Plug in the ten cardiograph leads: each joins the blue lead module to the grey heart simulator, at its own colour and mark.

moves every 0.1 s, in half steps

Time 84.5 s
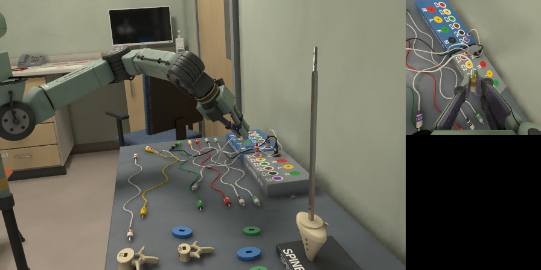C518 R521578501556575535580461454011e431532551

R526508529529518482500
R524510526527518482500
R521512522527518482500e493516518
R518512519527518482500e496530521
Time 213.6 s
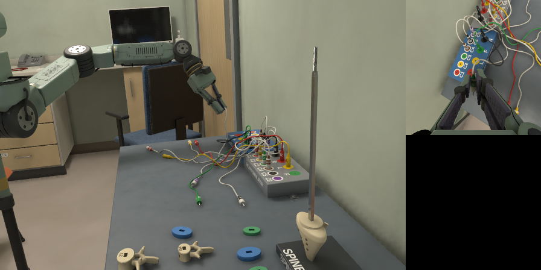C518 R510579580554578468422532447011e389532582

R546482475483480475500
R546490475481480475500
R544498477479478478500
R543504479479476478500
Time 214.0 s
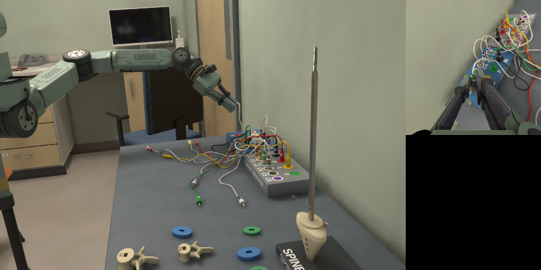C518 R520576574571563468438536430011e387536584

R539508480482476479500
R535512483480476480500
R533516483478478480500
R530520486478478482500
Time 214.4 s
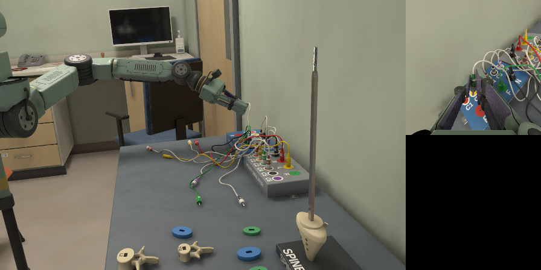C518 R528578570585546473456531416011e387540585

R524520489478478482500
R520520490478476482500
R518522490478476482500
R516522491480478482500
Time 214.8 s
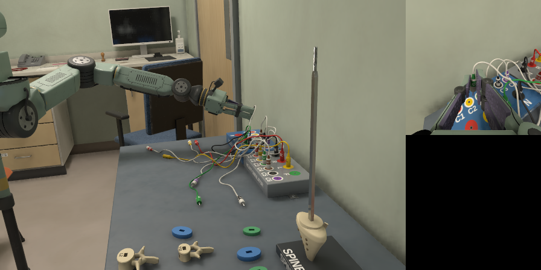C518 R533583568594530482475521405011e389541585

R513522493480476482500
R509520496482474481500
R509520494484474481500
R507520496485472485500
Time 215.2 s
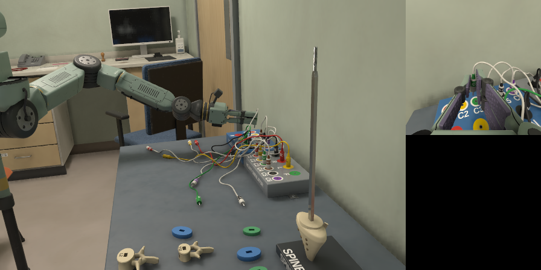C518 R536587567599515497496509401011e394541583

R505520497487468486500
R505516497489466488500
R504516497492468491500
R502510498495480495500
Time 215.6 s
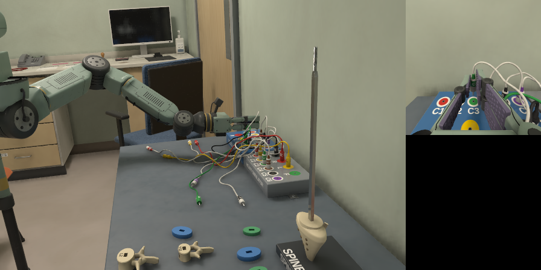C518 R537591566598507519519500402011e402542579

R500504500498492498500
hold
hold
R502500498
